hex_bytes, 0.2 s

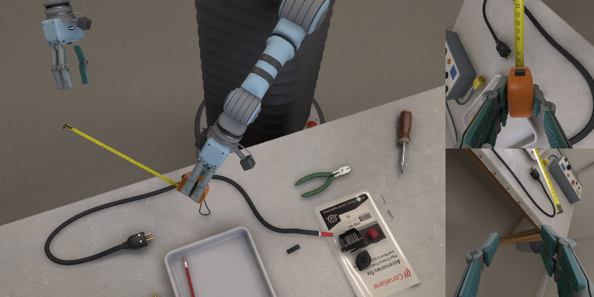R -387 1032 759, 15 67 -73, -47 -60 -65, 60. L -88 1072 487, -46 80 -40, 29 55 78, 29. Camera 1196, -2 88 48, 100 2 0

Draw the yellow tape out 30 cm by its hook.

81C7E37AF80080080080E75581D7A47F67EF516D98
